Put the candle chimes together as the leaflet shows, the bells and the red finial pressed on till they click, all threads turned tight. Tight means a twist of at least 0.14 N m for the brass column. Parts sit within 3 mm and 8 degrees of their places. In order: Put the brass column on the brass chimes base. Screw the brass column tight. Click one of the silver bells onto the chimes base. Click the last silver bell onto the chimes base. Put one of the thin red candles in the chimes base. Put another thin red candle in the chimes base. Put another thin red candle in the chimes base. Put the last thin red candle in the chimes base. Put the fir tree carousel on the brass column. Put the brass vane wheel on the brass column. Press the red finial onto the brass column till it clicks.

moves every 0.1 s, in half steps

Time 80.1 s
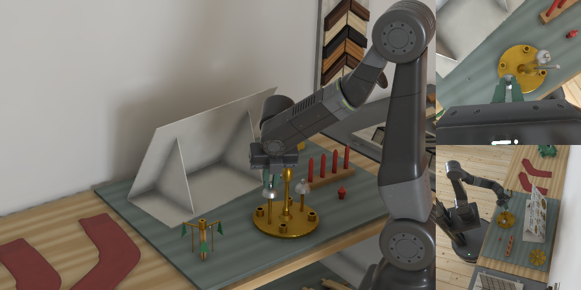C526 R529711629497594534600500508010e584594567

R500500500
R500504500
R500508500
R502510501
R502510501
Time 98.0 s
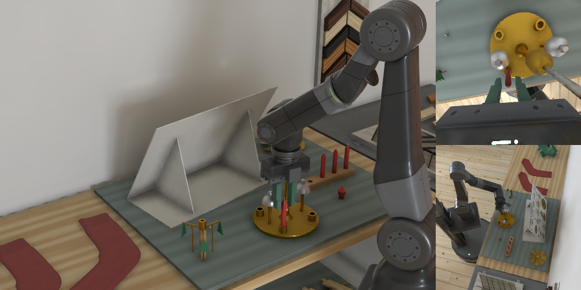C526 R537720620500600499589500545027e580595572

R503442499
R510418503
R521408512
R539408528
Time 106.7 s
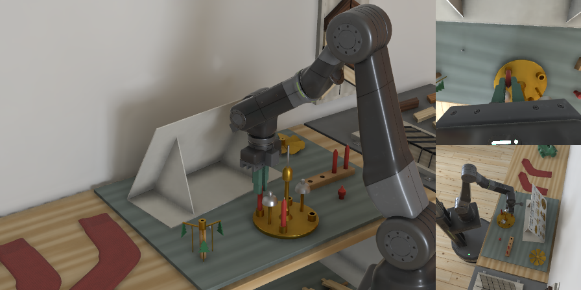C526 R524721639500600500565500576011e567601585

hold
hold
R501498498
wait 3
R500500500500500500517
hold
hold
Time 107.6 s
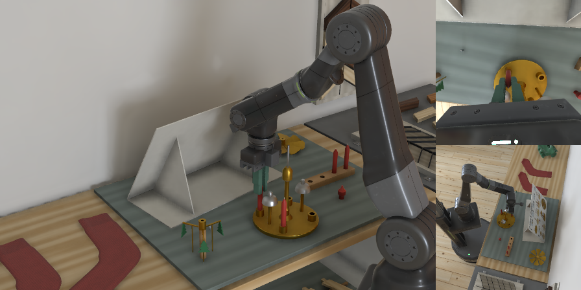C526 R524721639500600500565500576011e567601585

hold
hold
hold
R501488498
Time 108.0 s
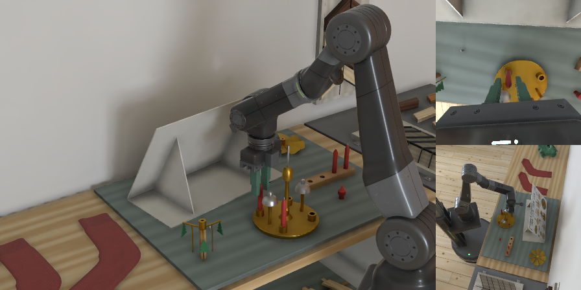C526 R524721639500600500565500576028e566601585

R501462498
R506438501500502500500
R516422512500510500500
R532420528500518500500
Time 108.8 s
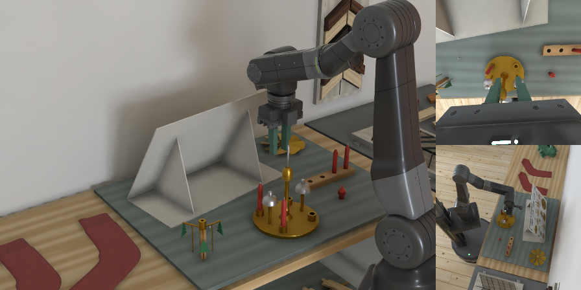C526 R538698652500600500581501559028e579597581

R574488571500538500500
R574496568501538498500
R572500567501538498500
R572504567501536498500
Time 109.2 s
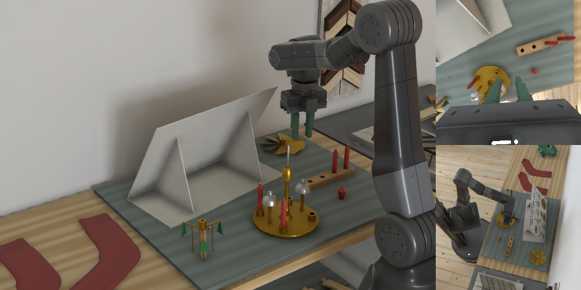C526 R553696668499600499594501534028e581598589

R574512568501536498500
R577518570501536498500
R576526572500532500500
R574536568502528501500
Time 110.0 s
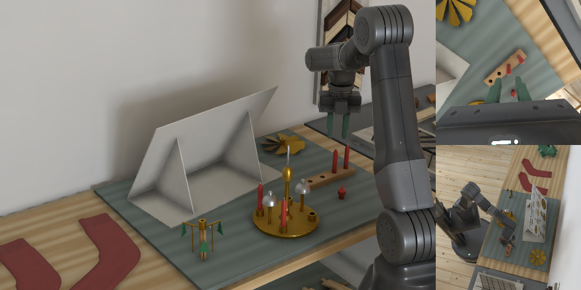C526 R580710693500600499600500495028e584607612

R499514497
hold
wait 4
R499498497
hold
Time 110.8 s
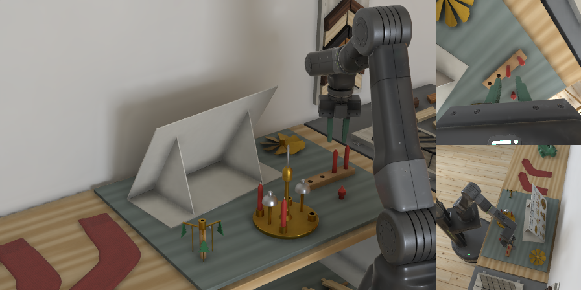C526 R580712693500600500600500495028e584608612

hold
R499508497
R499520497
R499538497
R499550497500502500500
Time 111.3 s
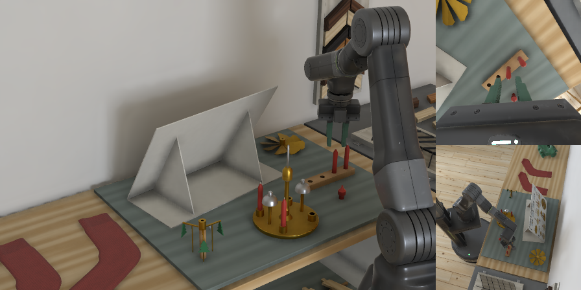C526 R579717693500600500600500495028e584609614

R501544498
R501528498
R500512496
hold
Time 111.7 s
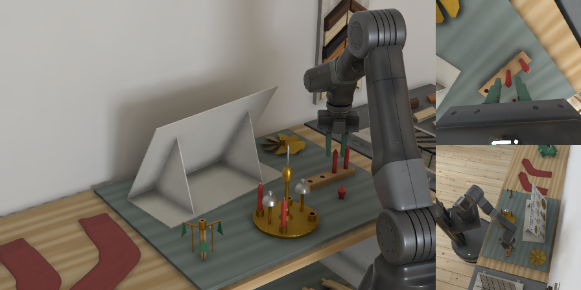C526 R579724693500600500600500494028e583611618

hold
hold
R501498498500500500471
hold
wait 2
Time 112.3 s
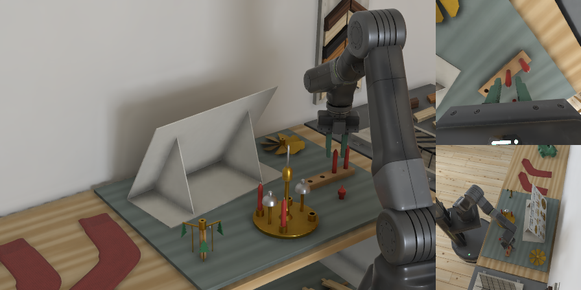C526 R579724693500600500600500494018e583611617

hold
hold
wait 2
R501484498
R501460498
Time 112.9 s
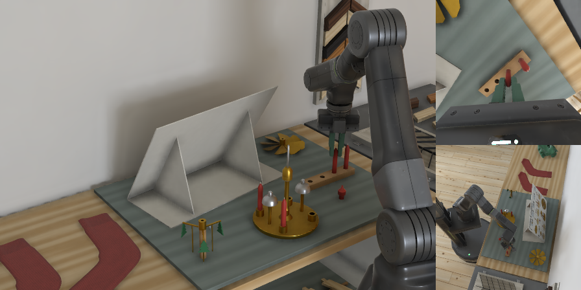C526 R579722693500600500600500494011e583611617

R504440486502496501500
R507436465500488500500
R509440438500482500500
R506450413500476500500
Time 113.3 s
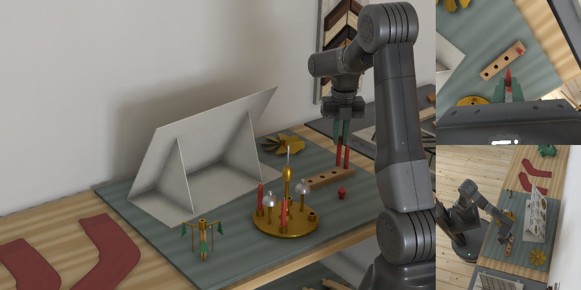C526 R581709684500600500600500504011e586604606

R499462398500470500500
R491472393498464499500
R481480398498462499500
R473486403500462500500
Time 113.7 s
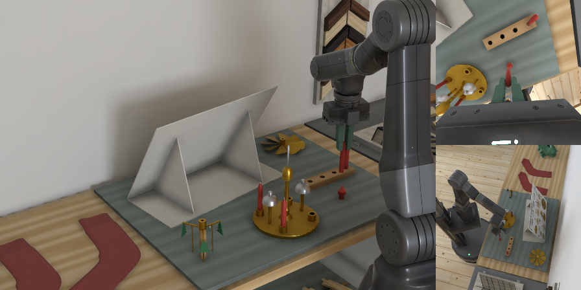C526 R578704662500600500596500529011e589597586

R464492407499462502500
R454498408497462501500
R444504409498464499500
R435512413500468500500
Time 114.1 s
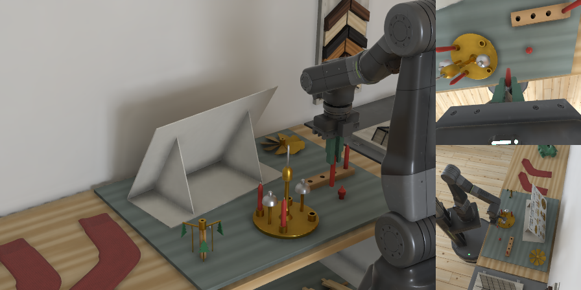C526 R568704643501600500584499554011e592594571

R433526424499472502500
R437540442499476502500
R454544464499484502500
R477540484499492502500
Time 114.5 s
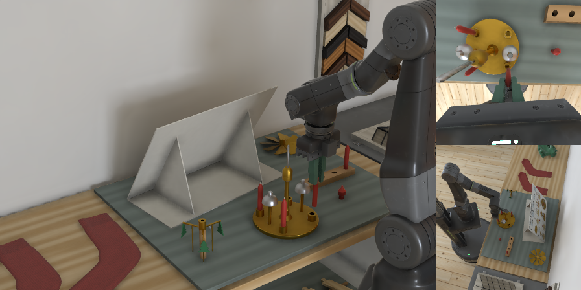C526 R557712632500600500575500566011e591594569

R493528496
R498514499
hold
hold
hold
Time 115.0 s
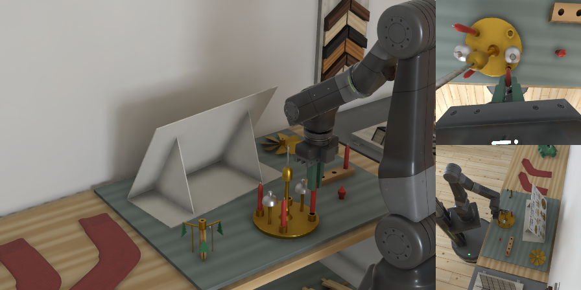C526 R557714632499600500575501567011e589594571

hold
hold
R499500502
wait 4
R502502501
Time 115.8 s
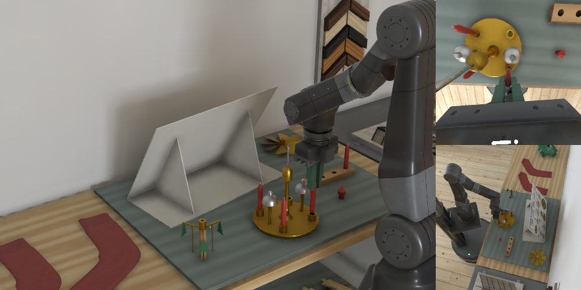C526 R556715632499600500575501567011e588594571

R502506501
R500508500
R501510498
R501510498
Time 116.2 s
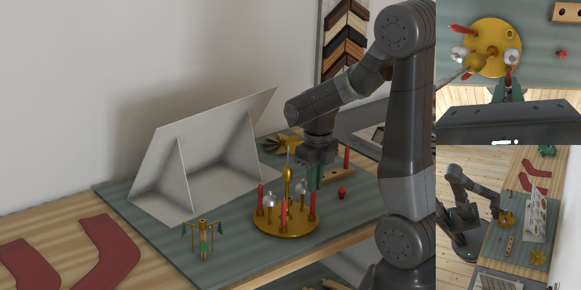C526 R557717632500600500575501566011e587594572

R500510500
R500510500
R500510500
R500510500
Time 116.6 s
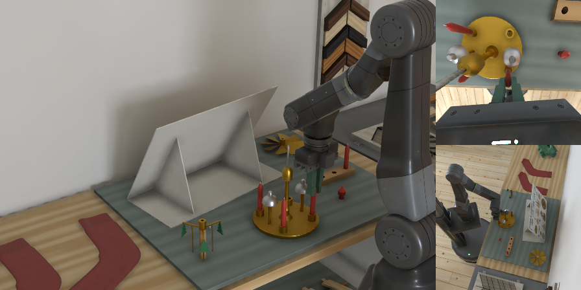C526 R557719633499600500575501566011e586595574

R501510498
R501510498
R500510500
hold
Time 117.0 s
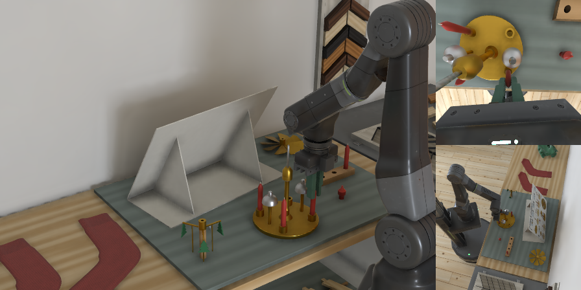C526 R557721633500600500575501567011e585595575

R501502498
hold
hold
R500500500
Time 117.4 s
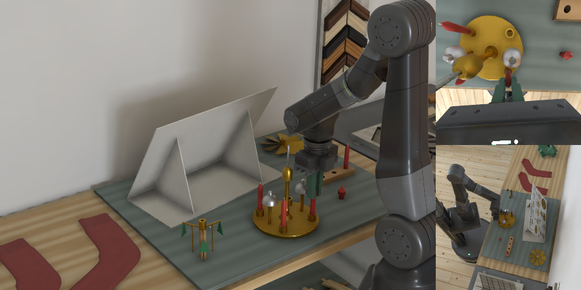C526 R557721632499600500575501567011e585595575

hold
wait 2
R500500500500500500516
hold
hold
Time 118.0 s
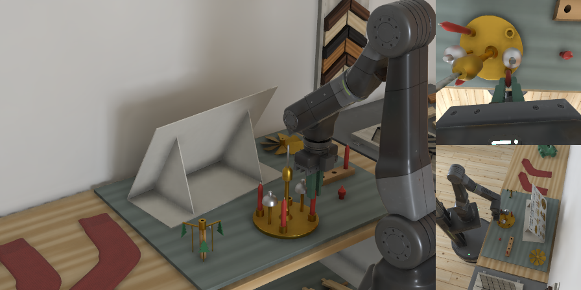C526 R557721633500600499575501566011e585595576

hold
hold
hold
R501488498
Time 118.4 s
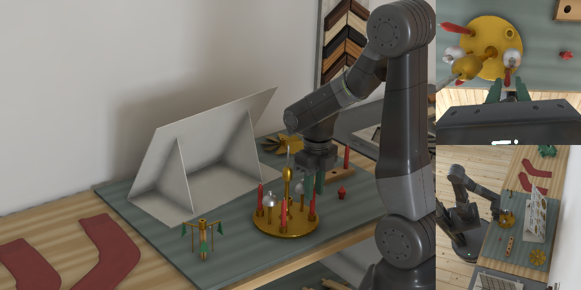C526 R557721633500600499575501566027e585595576

R501462498
R502438501
R506424513500502500500
R517424531500506500500
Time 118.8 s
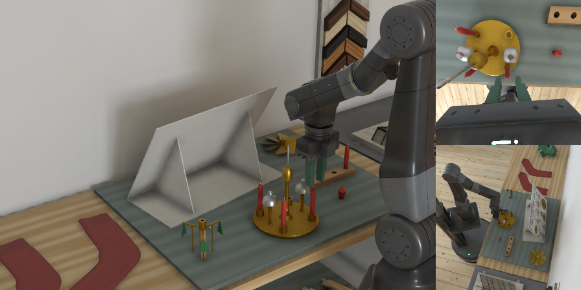C526 R557709634499600500575501566027e591594569

R528434556501506498500
R536448574501508498500
R540464586500510500500
R544476591500510500500
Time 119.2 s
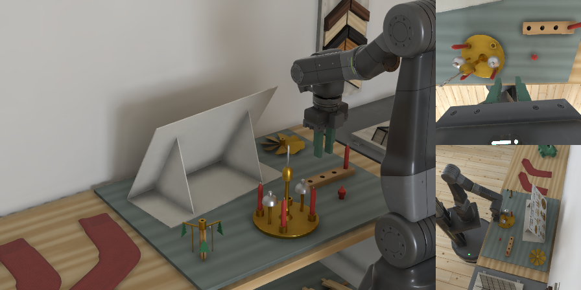C526 R564698648499600500579501561027e591594572

R546486592500510500500
R546494592501512498500
R546502592501512498500
R545508593501512498500
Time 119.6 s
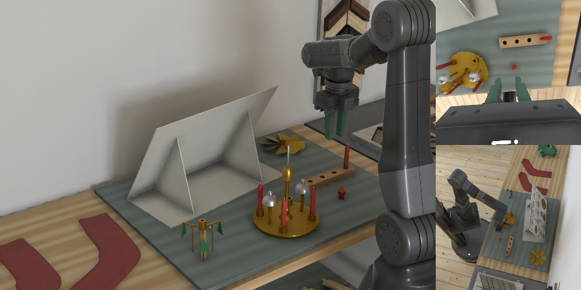C526 R574696668499600500584501555027e588597586

R544514591501510498500
R544520591501510498500
R544528588500508500500
R540536581502508501500
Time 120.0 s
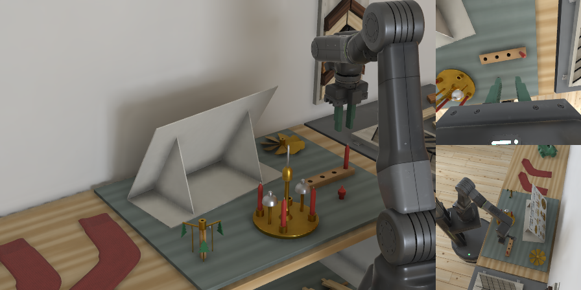C526 R583701688500600499587501549027e587603605

R533546566503506499500
R524548546503504499500
R512542523
R503528506500502500500
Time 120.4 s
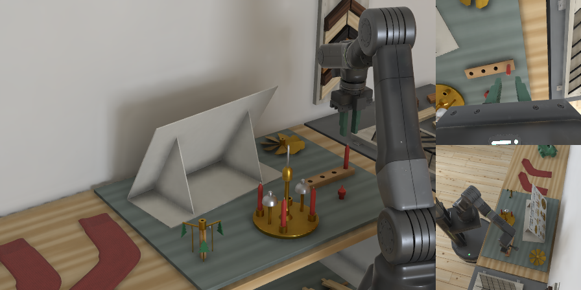C526 R589710699500600500589501546027e588610617

R499512497
R499502497
hold
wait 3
R500498496
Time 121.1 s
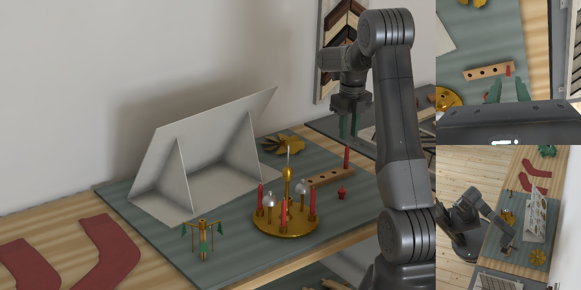C526 R589712700500600499589501545027e588610618

hold
hold
hold
R501508498
R501520498
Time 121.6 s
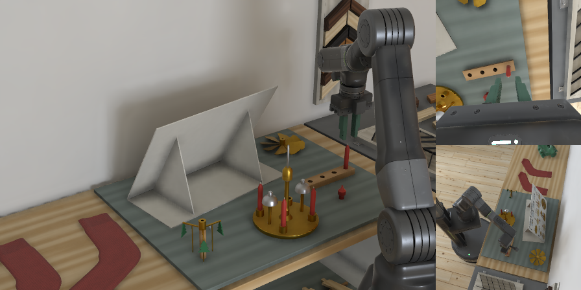C526 R589713699500600499589501545027e588610618

R499538497
R499548497503500499500
R499544497
R499530497
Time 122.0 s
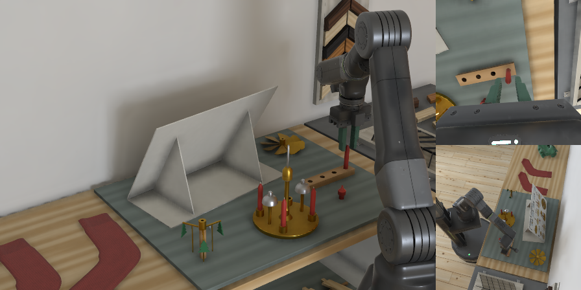C526 R589722699500600500589500545027e587613621

R499514497
hold
R501498498
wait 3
R499498497500500500472
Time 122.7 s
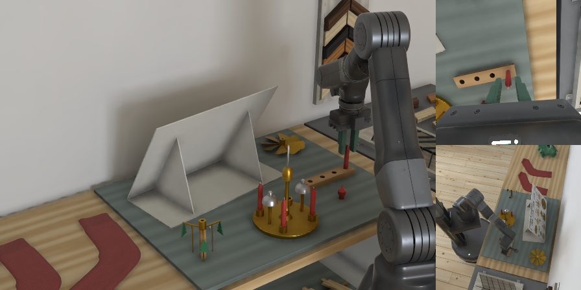C526 R589724699500600500589500545027e587613622

hold
hold
hold
hold
hold
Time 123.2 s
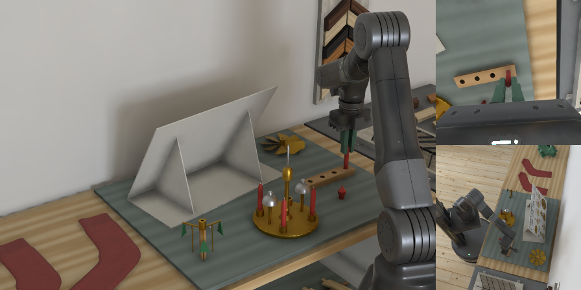C526 R589724699500600500589500545011e587613622

R501484498
R501460498
R494440490
R479434476
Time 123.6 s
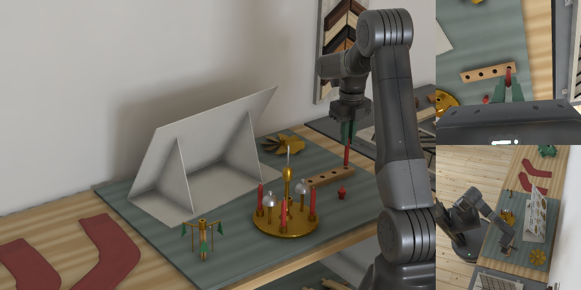C526 R588715698500600500589500545011e587611618

R461440459
R445452443
R435462429
R429472426
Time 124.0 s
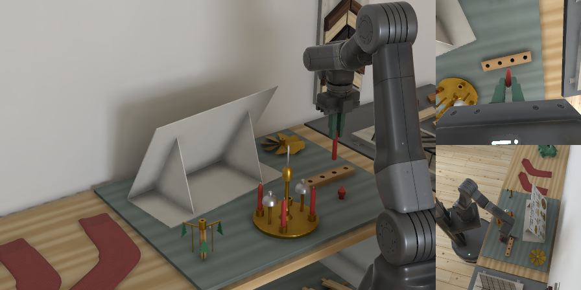C526 R576705686500600501589499545011e585604605

R428480425
R429486424
R427492423
R427496423
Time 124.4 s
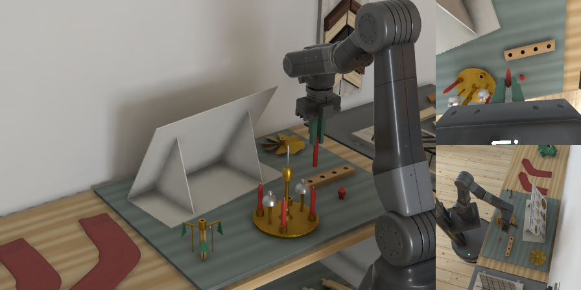C526 R560703670500600501589499545011e582599593

R429504424
R429514424
R435526432
R449538445
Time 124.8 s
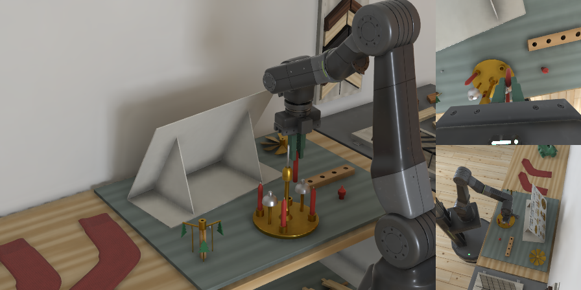C526 R546707655501600501589499545011e580598585

R467544465
R486538485499500502500
R498526496
hold
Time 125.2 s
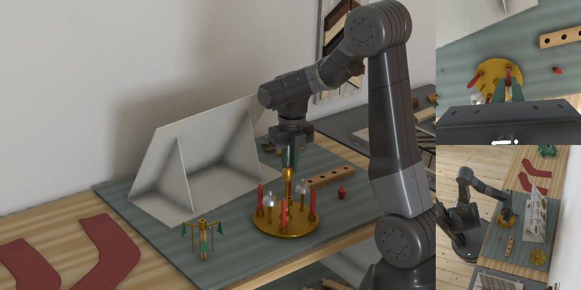C526 R543714652500600500589500545011e576599586

hold
hold
R501500498
R501504498
R501506498
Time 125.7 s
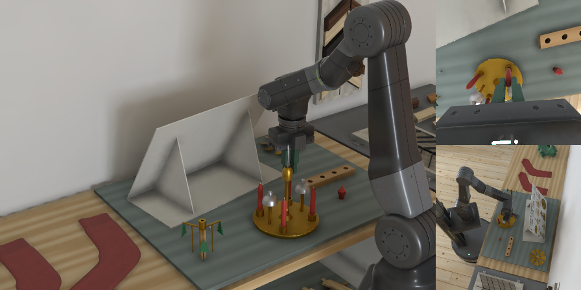C526 R543715652500600500589500545011e576599587

R501508498
R501510498
R501510498
R501510498
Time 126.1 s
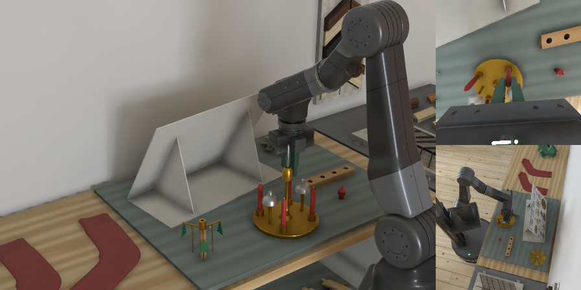C526 R543717652500600500589500545011e575599588

R501510498
R500508500
R500508500
R501508498
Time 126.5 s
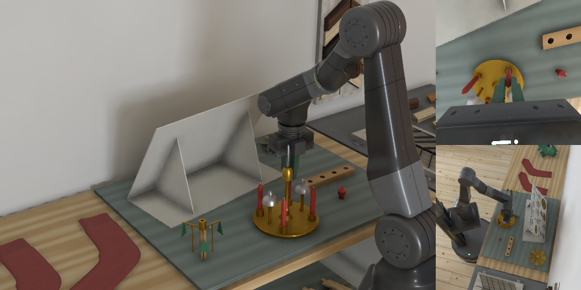C526 R543719652500600500589500545011e574600589

R501510498
R501508498
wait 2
R499500497500500500524
hold
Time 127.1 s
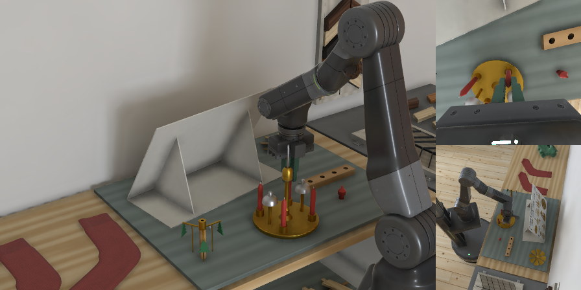C526 R543721652500600500589500545011e573600590

hold
R501500498
hold
hold
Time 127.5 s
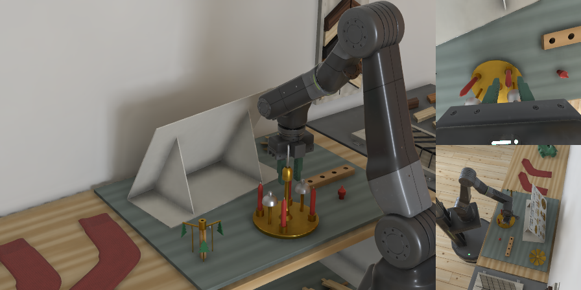C526 R543721652500600500589500545035e573600590

R501494498
R501470498
R499442497
R490422489500496500500
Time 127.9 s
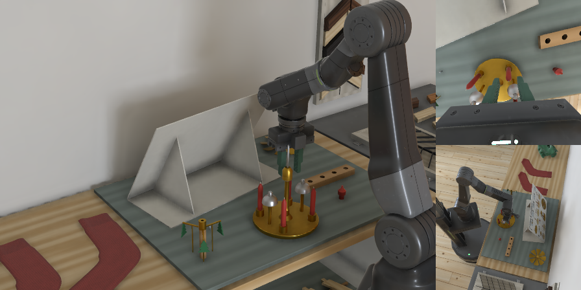C526 R543713652500600500589500545035e576599587

R477418475500494500500
R458428457500492500500
R442442441500490500500
R430458429498486499500
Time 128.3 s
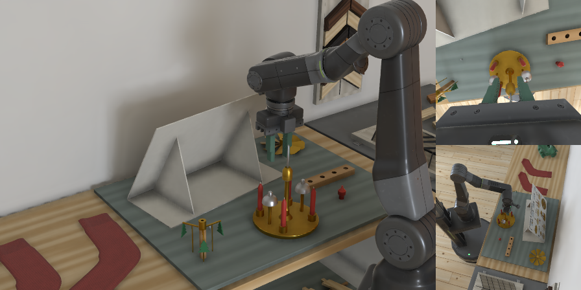C526 R533698642500600500586500551035e581596577

R426470424498484499500
R424484423500484500500
R423492422499484502500
R423498422499482502500
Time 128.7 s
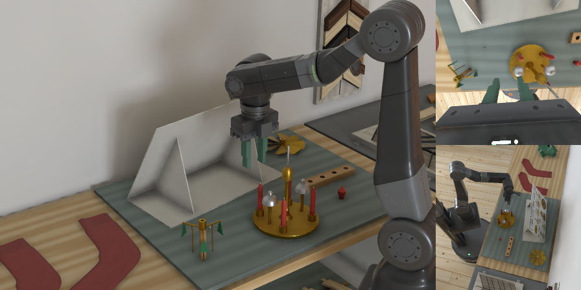C526 R517695625500600500579500561035e579595571

R423504422499482502500
R424512423499484502500
R424518423499484502500
R424526423499486502500
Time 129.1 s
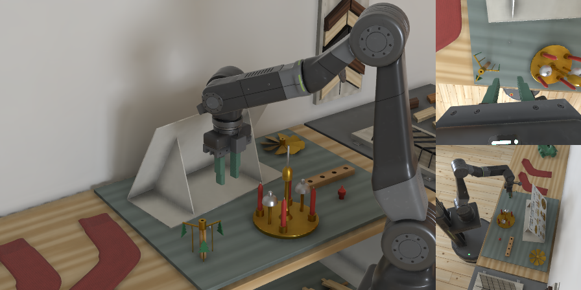C526 R500698609500600500571500571035e573596569

R427534427500488500500
R437544438498490499500
R450552450499492502500
R471548469499494502500
